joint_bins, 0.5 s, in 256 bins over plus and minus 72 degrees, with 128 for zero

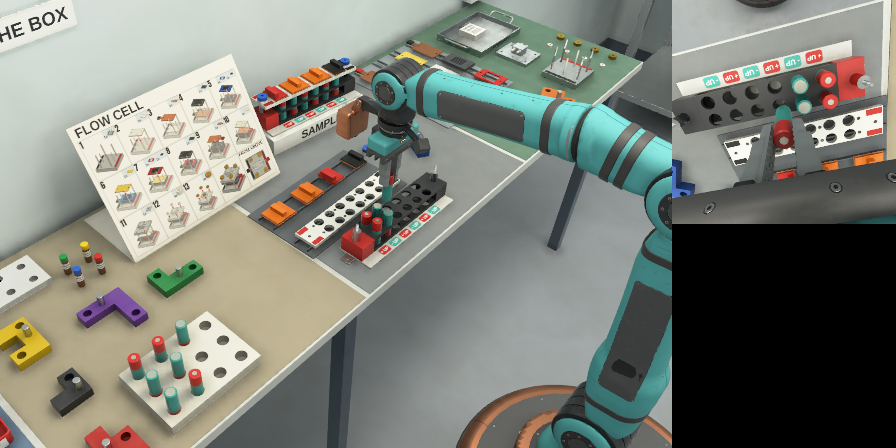R joints -17 -2 102 0 80 0, 612 168 138, 0 1 -100, -30 96 1, 20. Camera -273 859 1030, 62 -40 -68, -51 -86 3

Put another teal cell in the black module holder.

128 128 130 128 126 128 27
